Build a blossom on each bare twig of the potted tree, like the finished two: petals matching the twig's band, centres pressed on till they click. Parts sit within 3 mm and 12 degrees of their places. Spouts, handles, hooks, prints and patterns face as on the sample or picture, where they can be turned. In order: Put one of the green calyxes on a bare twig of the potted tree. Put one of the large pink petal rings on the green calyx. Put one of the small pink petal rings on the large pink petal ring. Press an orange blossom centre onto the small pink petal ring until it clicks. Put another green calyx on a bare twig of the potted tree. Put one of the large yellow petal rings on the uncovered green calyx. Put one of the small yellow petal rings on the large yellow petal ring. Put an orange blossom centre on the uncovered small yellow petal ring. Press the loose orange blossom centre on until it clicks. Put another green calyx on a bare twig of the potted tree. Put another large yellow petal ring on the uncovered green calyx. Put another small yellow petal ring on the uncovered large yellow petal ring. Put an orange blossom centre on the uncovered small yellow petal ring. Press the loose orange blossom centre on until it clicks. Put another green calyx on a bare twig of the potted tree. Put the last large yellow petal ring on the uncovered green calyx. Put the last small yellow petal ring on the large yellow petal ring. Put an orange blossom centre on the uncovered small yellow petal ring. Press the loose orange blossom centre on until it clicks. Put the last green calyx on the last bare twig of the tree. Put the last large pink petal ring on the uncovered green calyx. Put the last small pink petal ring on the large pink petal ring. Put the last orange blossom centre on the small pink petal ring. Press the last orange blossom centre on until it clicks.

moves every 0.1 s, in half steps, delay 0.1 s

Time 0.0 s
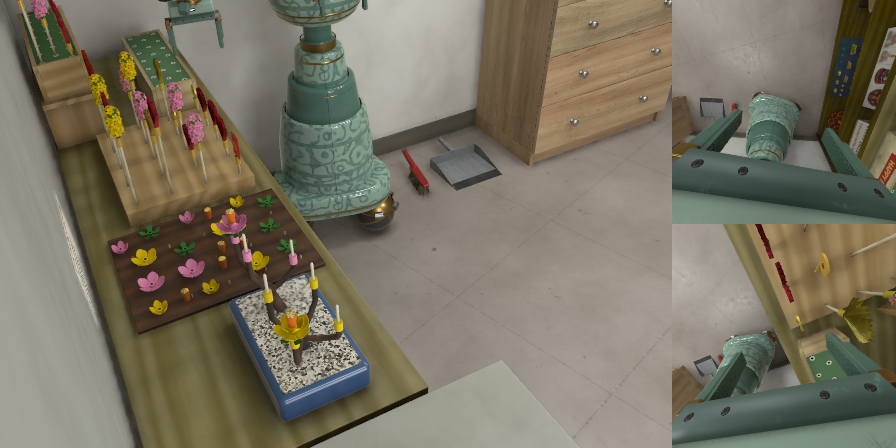C538 R390678663499600499404499472110e360654721 L488672698500600500404500472110e555604723

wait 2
B501501500
B503501500
B505502500
R500500500 L500500500 B506502500
B507503500
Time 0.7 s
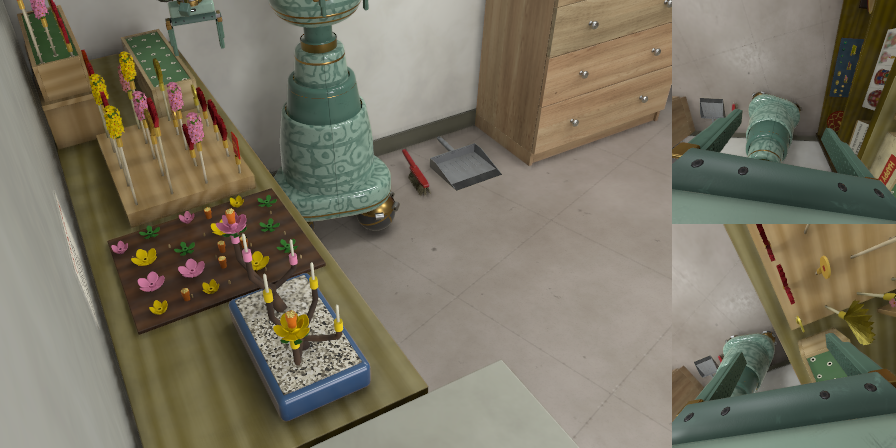C538 R391678662499600499404499472110e361654720 L489672697500600499404500472110e555604722

B508504500
B509505500
B511505500
B513505500
B514506500
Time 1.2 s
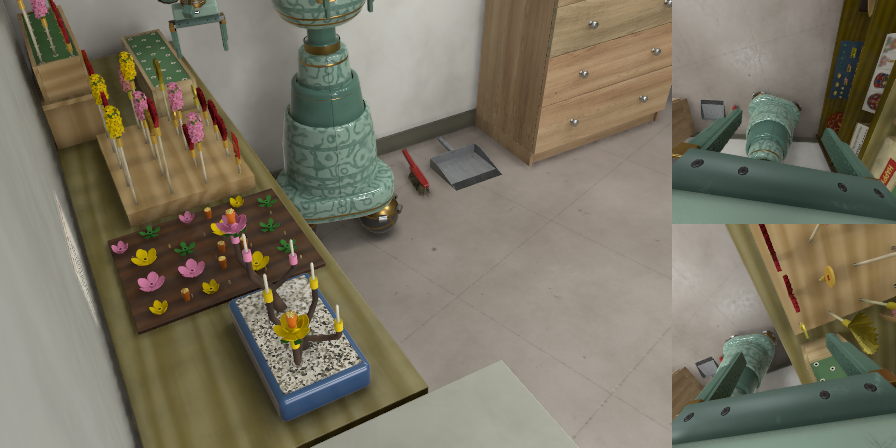C538 R394678657499600499404499472110e364654716 L492672693500600499404500472110e558604718

B515507500
B516508500
B517508500
B518508500
B520508500
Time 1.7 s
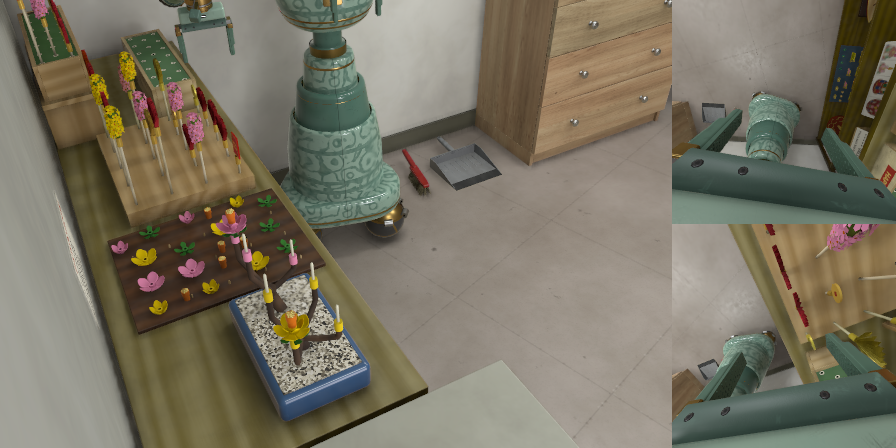C538 R400678650499600499404499472110e369654709 L497672686500600500404500472110e563604711

B521509500
B522510500
B523511500
B524511500
B524511500
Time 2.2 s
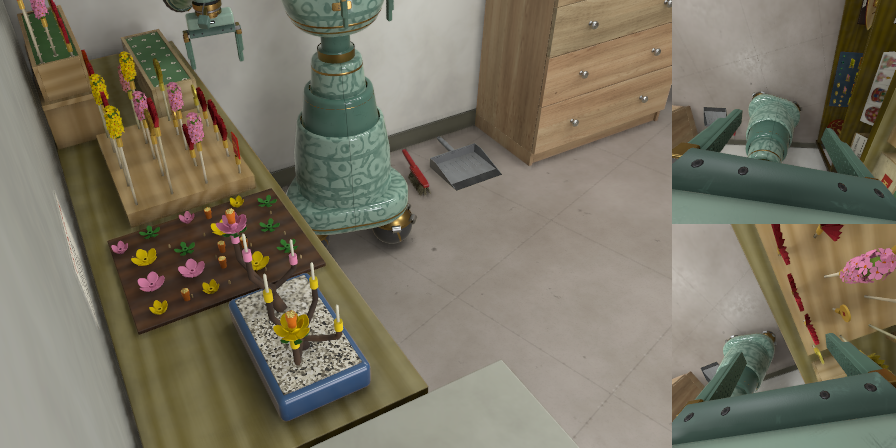C538 R407678640499600499404499472110e376654699 L504672675500600500404500472110e570604701

B525511500
B526512499
B527512499
B528513500
B529513501
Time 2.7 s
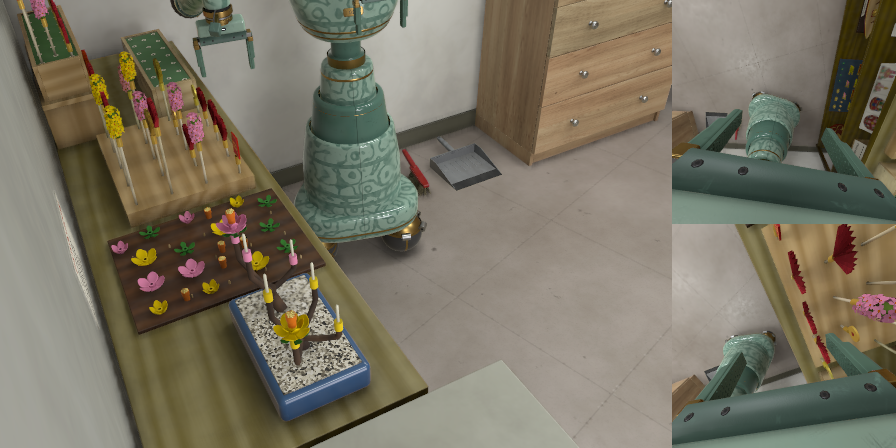C538 R415678628499600499404499472110e384654688 L513672663500600500404500472110e579604689

B529513500
B530513500
B530513500
B530514500
B530514500
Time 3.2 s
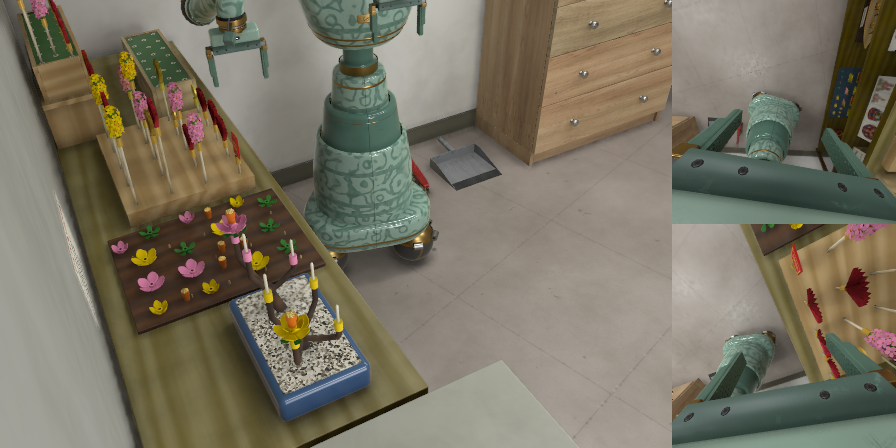C538 R425678614499600499404499472110e394654674 L523672650500600500404500472110e589604675

B531514500
B531514500
B531514500
B531514500
B531514500
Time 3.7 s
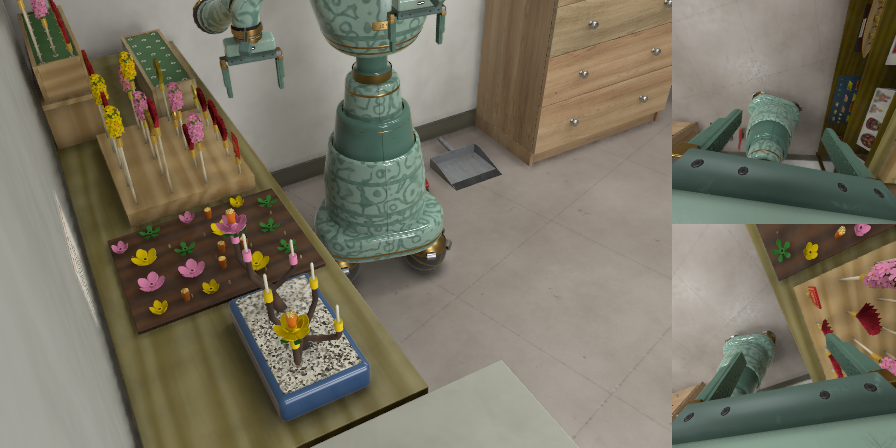C538 R436678600499600499404499472110e404654660 L533672635500600500404500472110e599604661

B531514499
B531514500
B531514500
B531514500
B530513500
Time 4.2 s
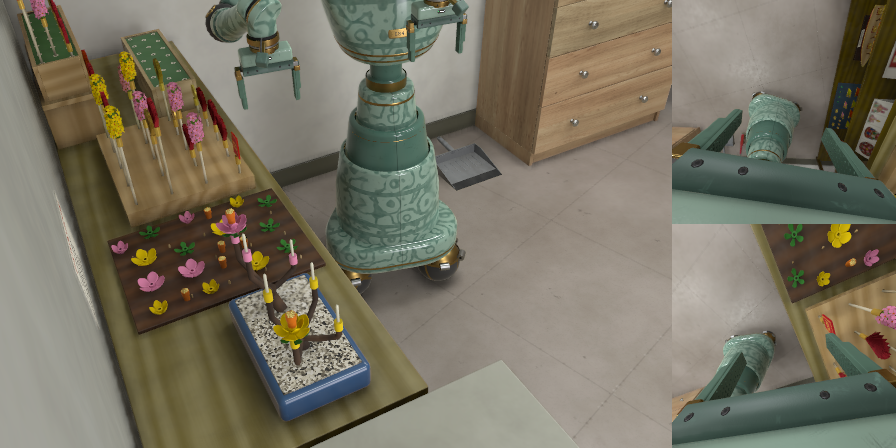C538 R446678586499600499404499472110e415654646 L543672621500600500404500472110e609604647

B530513500
B529513500
B529513500
B528513500
B528513500
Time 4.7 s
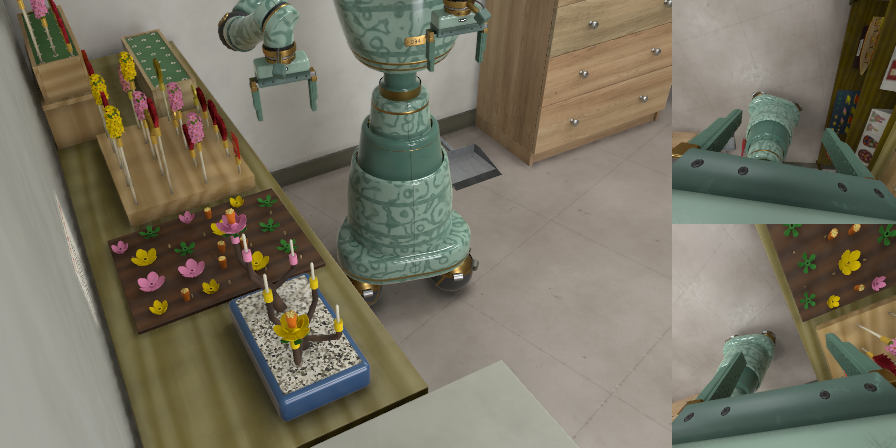C538 R456678572499600499404499472110e425654632 L553672607500600500404500472110e619604633

B527512500
B527512500
B526512499
B525511499
B523510500
